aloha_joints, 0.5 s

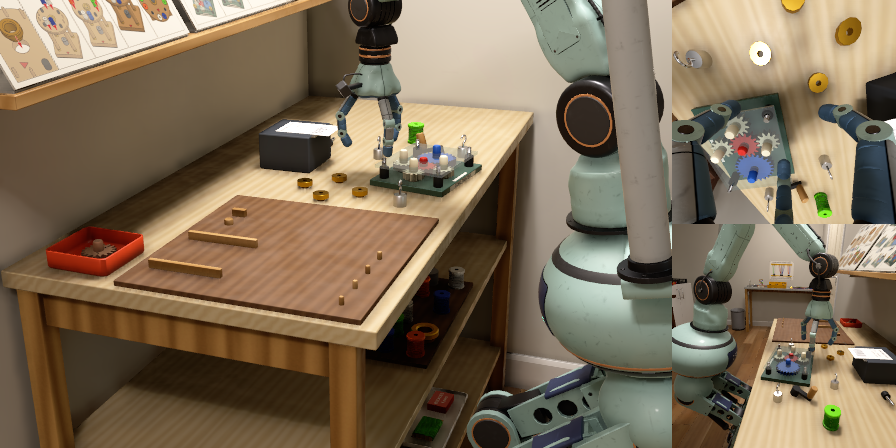R joints 28 16 107 7 48 20, 392 -212 82, 0 0 -100, 62 -78 0, 95, tips 0 -62 147, 45 26 147, -46 27 147. Torso joints 155. Base. Camera -100 1387 554, 32 -88 -36, -94 -33 -1
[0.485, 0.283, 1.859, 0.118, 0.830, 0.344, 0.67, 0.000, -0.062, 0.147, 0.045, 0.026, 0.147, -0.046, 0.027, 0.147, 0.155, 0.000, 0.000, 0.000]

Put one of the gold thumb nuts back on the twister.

[0.407, 0.379, 1.734, 0.102, 0.850, -0.039, 0.39, 0.000, -0.043, 0.147, 0.026, 0.015, 0.147, -0.026, 0.015, 0.147, 0.155, 0.000, 0.000, 0.000]
